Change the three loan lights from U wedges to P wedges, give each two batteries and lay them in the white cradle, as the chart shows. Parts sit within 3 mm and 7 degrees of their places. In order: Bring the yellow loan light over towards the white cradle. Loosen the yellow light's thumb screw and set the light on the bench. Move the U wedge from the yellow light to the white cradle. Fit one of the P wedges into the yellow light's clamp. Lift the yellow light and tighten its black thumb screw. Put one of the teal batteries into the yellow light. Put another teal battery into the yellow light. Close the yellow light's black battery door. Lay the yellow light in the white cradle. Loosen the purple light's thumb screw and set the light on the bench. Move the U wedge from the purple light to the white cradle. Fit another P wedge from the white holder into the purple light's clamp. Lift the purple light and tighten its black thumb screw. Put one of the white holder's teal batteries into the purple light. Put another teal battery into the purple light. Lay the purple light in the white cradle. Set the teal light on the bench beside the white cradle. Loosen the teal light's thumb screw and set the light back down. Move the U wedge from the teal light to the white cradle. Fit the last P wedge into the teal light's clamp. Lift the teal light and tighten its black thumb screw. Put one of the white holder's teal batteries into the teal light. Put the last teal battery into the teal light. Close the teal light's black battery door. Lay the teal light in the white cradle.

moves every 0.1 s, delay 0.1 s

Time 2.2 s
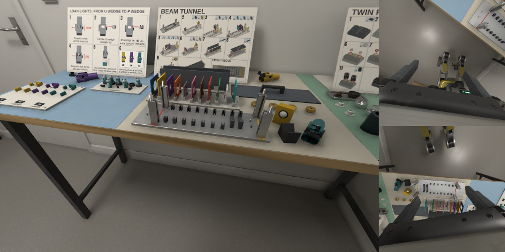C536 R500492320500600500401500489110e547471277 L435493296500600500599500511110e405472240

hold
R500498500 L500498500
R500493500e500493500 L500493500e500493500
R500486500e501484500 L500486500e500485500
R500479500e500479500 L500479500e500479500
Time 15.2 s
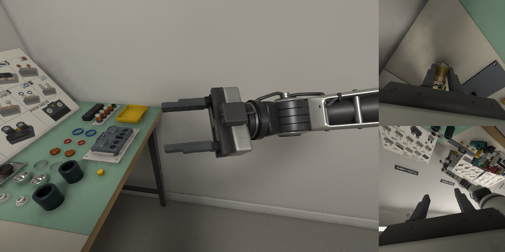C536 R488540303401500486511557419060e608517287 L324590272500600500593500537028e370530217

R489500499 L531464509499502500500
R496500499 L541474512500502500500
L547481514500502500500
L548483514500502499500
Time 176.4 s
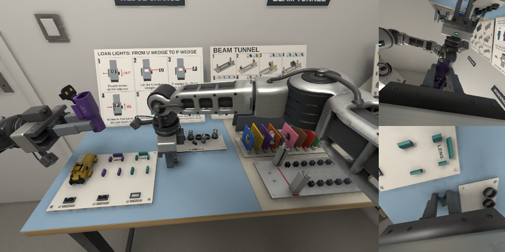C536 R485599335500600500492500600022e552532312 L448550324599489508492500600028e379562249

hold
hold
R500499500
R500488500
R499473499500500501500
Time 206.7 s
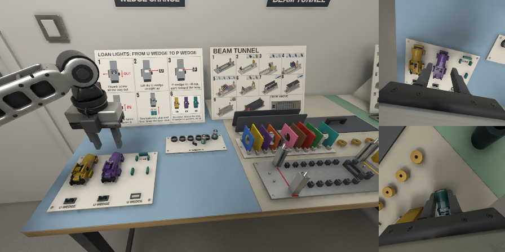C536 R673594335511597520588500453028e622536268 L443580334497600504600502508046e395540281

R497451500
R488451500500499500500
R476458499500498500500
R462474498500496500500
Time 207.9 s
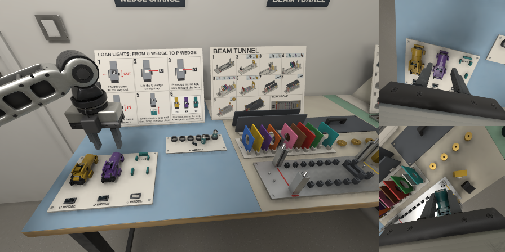C536 R627569333509597521594499467028e628533252 L443580334498600504600502508046e395540281

R444501498500495501500
R445501498499495501500
R445501498499494501500
R445501498500494501500
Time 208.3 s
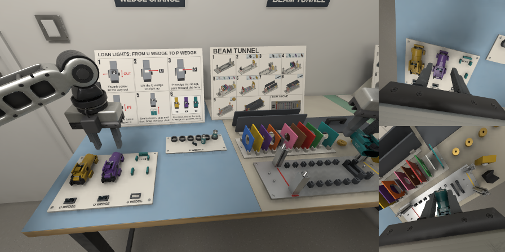C536 R606569333507597522596499473028e627532255 L443580334498600504600502508046e395540281

R446500498500495501500e493496522 Le500500501
R446500498500495500500e490494526
R446499498500495500500e488495529
R446500497499495501500e486494530
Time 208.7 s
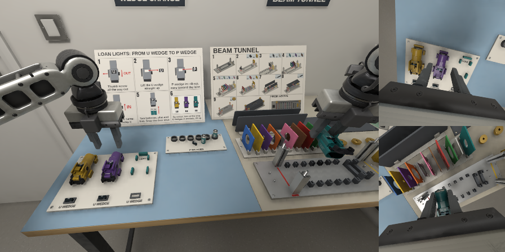C536 R580569332505597523598499482028e623530267 L443579334497600504600502508046e395540281

R446500497499495501500
R446500498500495500500
R446500498500495500500
R446501497500495500500
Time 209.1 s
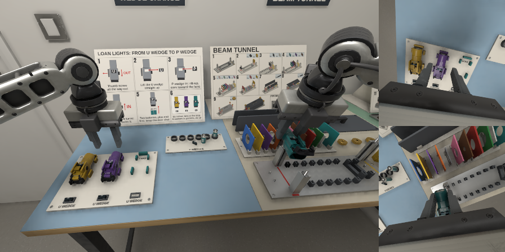C536 R557568331503597522599499489028e614527282 L443579334497600504600502508046e395539282

R446503497500495501500
R447505497500496501500
R447507497500497500500e463495531
R447510497500498500500
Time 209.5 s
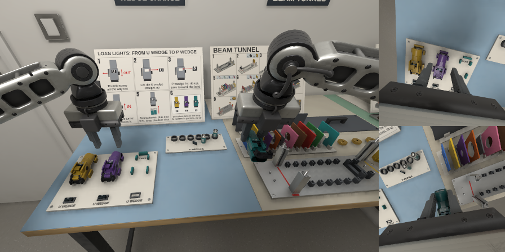C536 R537570330501597522600500495028e603527293 L443579334497600504600502508046e395539282

R447511496
R449513496500499501500
R449514496
R449515496
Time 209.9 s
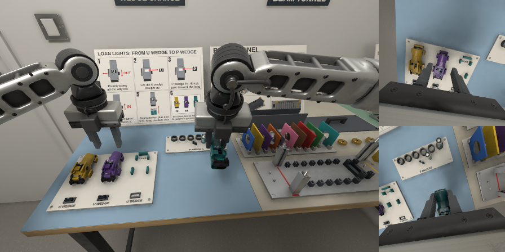C536 R514575328501597522600500497028e585526305 L443579334497600504600502508046e395540281

R449516496
R453519496
R459523496
R474530498
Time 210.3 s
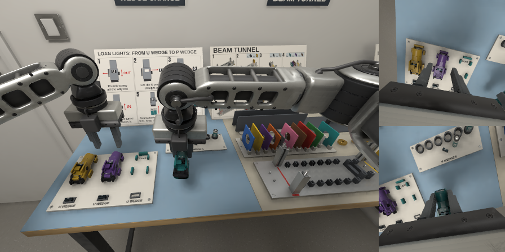C536 R491583326501598522600500497028e560531312 L443579334497600504600502508046e395540282

R488534499
R498529500
R500520500e498506500
R501510501e500500500
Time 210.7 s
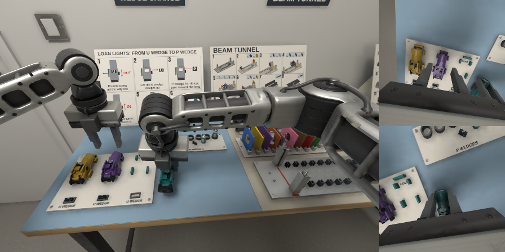C536 R485595326501597522600500497028e557536312 L443579334497600504600502508046e395540281

hold
R501500500
hold
R500500500500500500514
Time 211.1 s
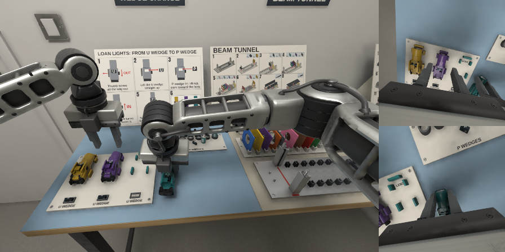C536 R486597326500597522600500497028e557536312 L443579334498600504600502508046e395539282

hold
hold
hold
R500498500
R500485500
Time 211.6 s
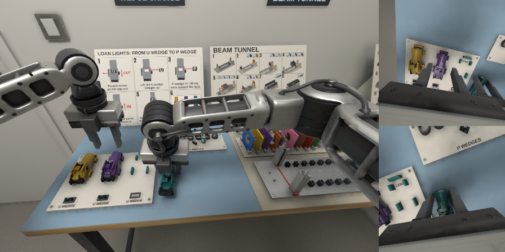C536 R486597326500597522600500497042e557536312 L443579334498600504600502508046e395540281

R501470499499500501500
R505459495494504509500
R509458490488508519518 L502499499
R515465486482511528500 L513499497
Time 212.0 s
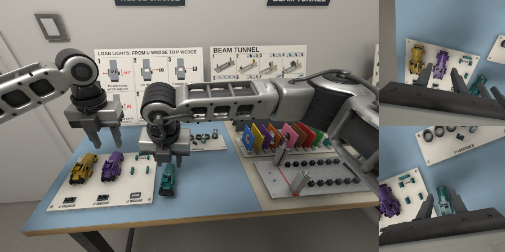C536 R487584325492598517599509493042e566532311 L443579334498600504600502508046e395539282

R518473482477513534500 L526498495
R520476482475515537500 L538499494500501500500
R520475483475516538500 L545500492500502500500
R520474483475515538500 L548505490499503499500e527499518
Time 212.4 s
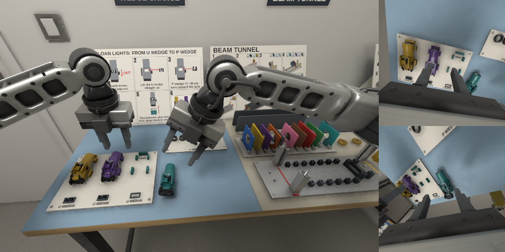C536 R494572317446584493580548465060e595544299 L455578332498600504600502507046e403540287

R520473484475515538500 L548509490498504499500e529502517
R521472486475515537500 L548510491498505499500e531504516
R521473488477514535500 L546511491498505499500
R518479492482511528500 L537509493499504499500
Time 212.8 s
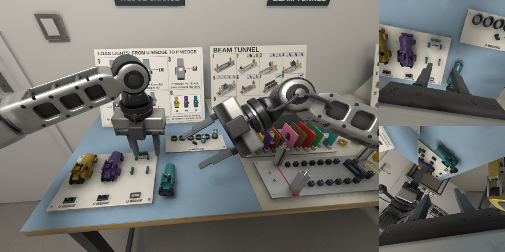C536 R503560311409540487537562431060e615553277 L476582327499600501600501501046e416541294

R513485496487508520500 L526506495499503499500
R506492498493504511500 L514503498
hold
L500501500
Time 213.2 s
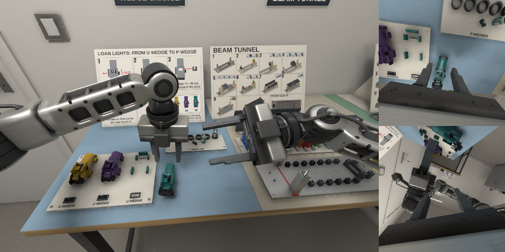C536 R508554309401515492515557419060e619554269 L486584326499600500600501498046e421542296

hold
hold
hold
L499513500
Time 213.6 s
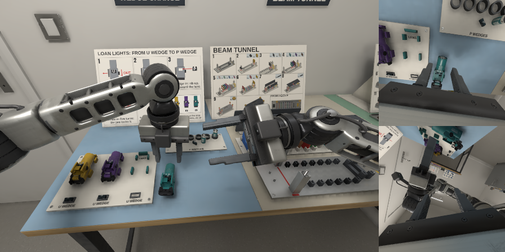C536 R508554309401514492515557419060e619554269 L486585325500600500600500498046e421542296

L499527499500499500500
L499531499
L500524500
L500514500
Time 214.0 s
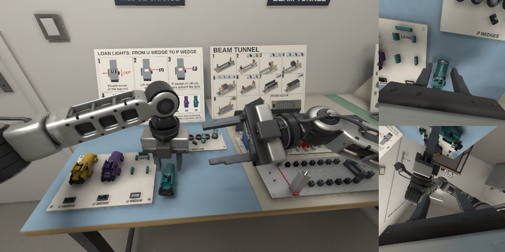C536 R508554309401514492515557419060e619554269 L485594325500600500600500499046e421547295

hold
hold
L500500500500500500460
L500500500500500500460
L500500500500500500460
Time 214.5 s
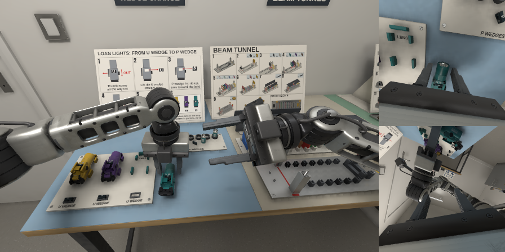C536 R508554309401514492515557419060e619554269 L485597325500600500600500499031e421549295

L500500500500500500490
L500500500500500500490
L500500500500500500490
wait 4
L500488500
L500475499
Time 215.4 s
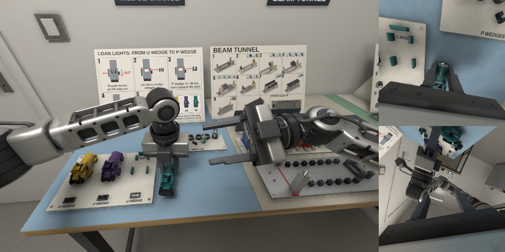C536 R508554309401514492515557419060e619554269 L485597325500600500600500499028e421549295

L499463499500499500500
L497457498e497469503
L493454497500498500500e493462501
R499499499500500501500 L490454495500496500500e490458497
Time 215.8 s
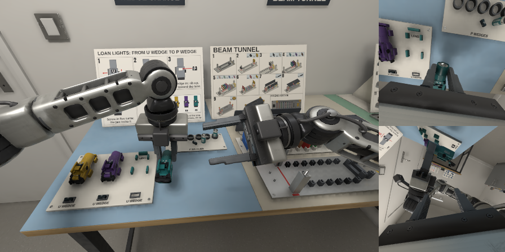C536 R508554309401514492515557419060e619554269 L484580325500600500600500500028e420540296

R490494499499500504500 L488455493500495500500e488459494
R480492498499500508500 L488458493499496500500e489462492
R473501497499500509500 L489466495499497500500e492472493
R471512497499500509500 L492476496500497500500e494481494
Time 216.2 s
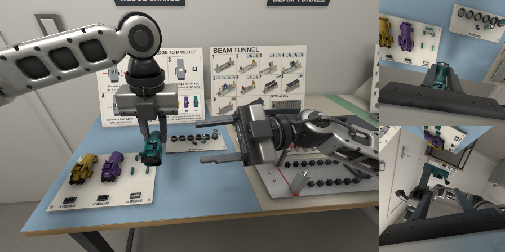C536 R501553308400505492509557418060e615560273 L479561322500600500600500506028e415521293

R471511498 L496487498e497488496
R472505498
R475500498
R480499499
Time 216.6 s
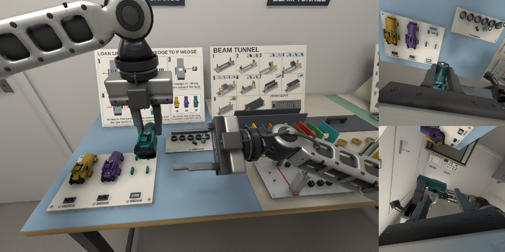C536 R490556307400500492507557418060e609566277 L478557321500600501600500508028e414518292

R489500499
hold
R500500500
hold
hold
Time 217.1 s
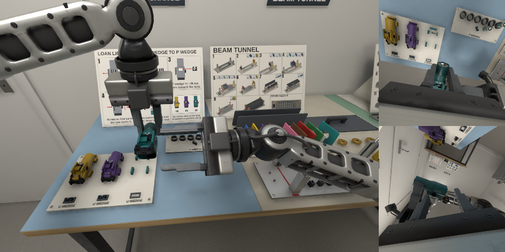C536 R486556307400500492507557418060e605566281 L478557321500600501600500508028e414518292

R496506503500500501500
R492511506500499502500
R493510503
R496504496
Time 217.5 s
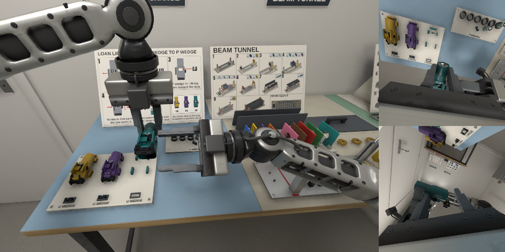C536 R483559309400498491506557418060e602570282 L478557321500600500600500508028e414518292

R500492489
R501482485
R501482489
R502492500501499500500
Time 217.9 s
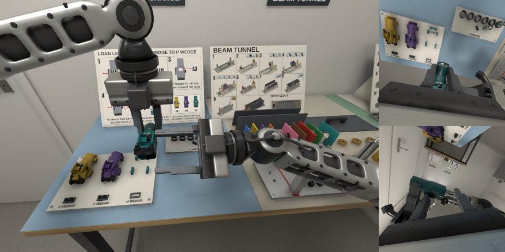C536 R484554305400499492506557418060e604566282 L478557321500600501600500508028e414518292

R501507510
R499518514
R498517508
R498507498
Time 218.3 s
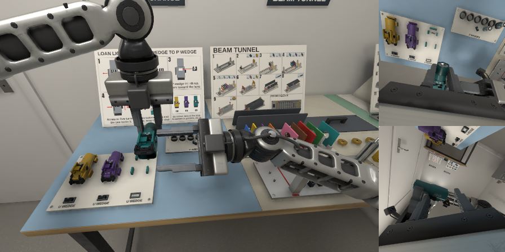C536 R484559308400499491507558419060e603568282 L478557321500600501600500508028e414518292

R500492489
R501482485
R501482489
R501492500
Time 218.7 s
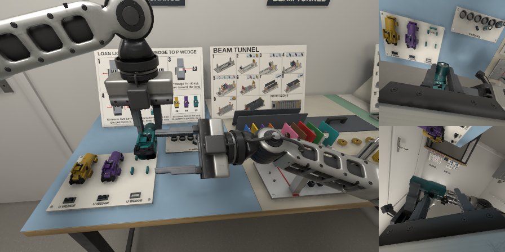C536 R484554304400499491506558419060e604566282 L478557321500600501600500508028e414518292

R500507511
R499518514
R499517507
R499507498
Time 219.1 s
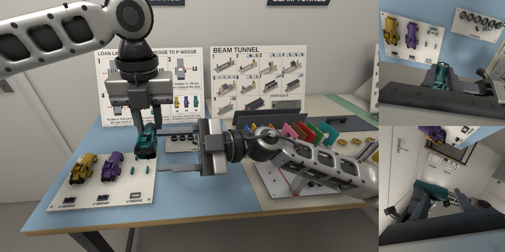C536 R483559308400499491507558419060e602569282 L478557321500600501600500508028e414518292

R500492490
R501482485
R501482489
R501492500
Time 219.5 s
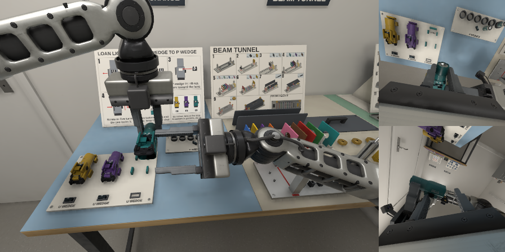C536 R484554304400499491507558419060e604566283 L478557321500600501600500508028e414518292

R500507511
R499518514
R498517508
R498507498
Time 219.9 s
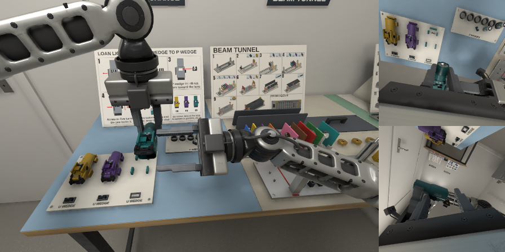C536 R483559308400499491507558419060e603568282 L478557321500600501600500508028e414518292

R500492489
R502482485
R502483490
R501492500
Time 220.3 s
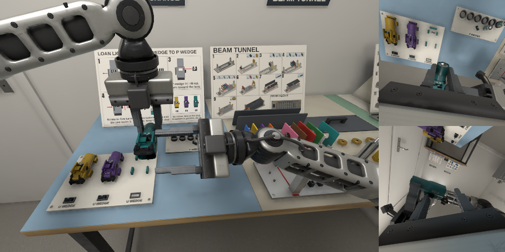C536 R484554305400499491506558419060e605566283 L478557321500600501600500508028e414518292

R500507510
R499518514
R498517507
R498507498
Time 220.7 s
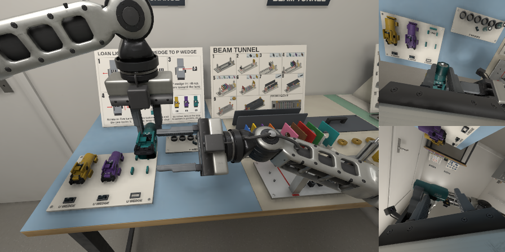C536 R483559308400498491507558419060e602569282 L478557321500600501600500508028e414518292

R500492490
R501482485
R501482490 L500500501500500500500
R502492500
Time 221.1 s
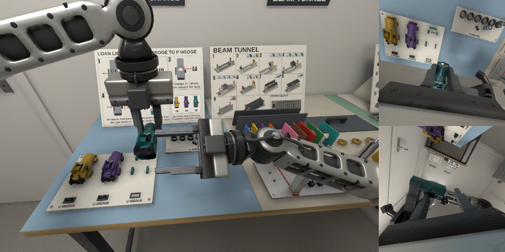C536 R483555305400499491506558419060e604567282 L478557321500600500600500507028e414518292

R501508510
R499519514
R498517508
R498507498
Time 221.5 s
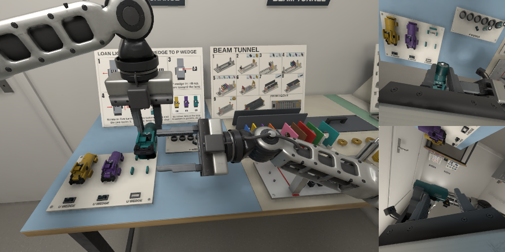C536 R483559308400499491507558419060e602569282 L478557321500600500600500508028e414518292

R500492489
R501481485
R501482489
R502492500
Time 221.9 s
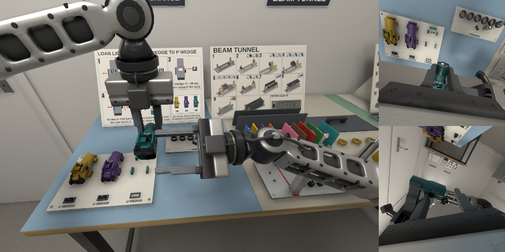C536 R484555305400499491506558419060e604567282 L478557321500600500600500507028e414518292

R501507511
R499518514
R498517508
R498507499
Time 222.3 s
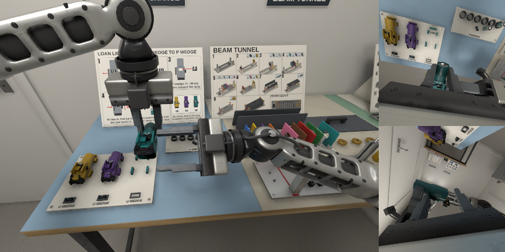C536 R483559308400499491507558419060e603569282 L478557321500600500600500508028e414518292

R499492490
R501482485
R502483490
R502490499
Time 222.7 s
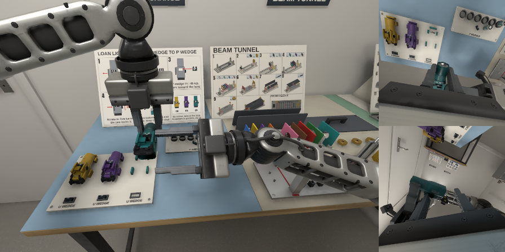C536 R484555305400499491506558419060e604566282 L478557321500600500600500507028e414518292

R501496503
hold
hold
R499511507
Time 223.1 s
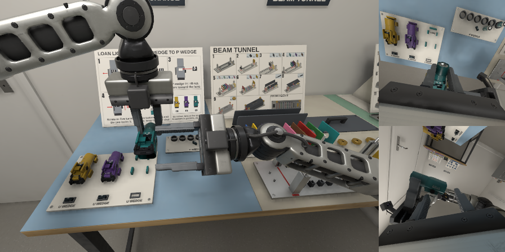C536 R484553305400499491507558419060e605565283 L478557321500600500600500507028e414518292

R498521513500501500500
R498519508
R498507498
R499492489
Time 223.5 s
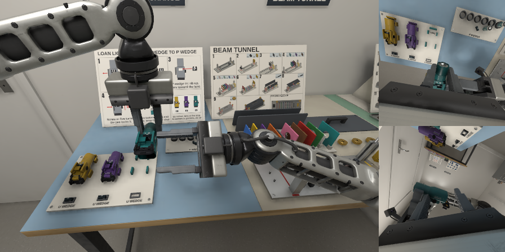C536 R483559308400499492506558419060e603569282 L478557321500600500600500507028e414518292

R501482485
R502482489
R502492500
R500507511
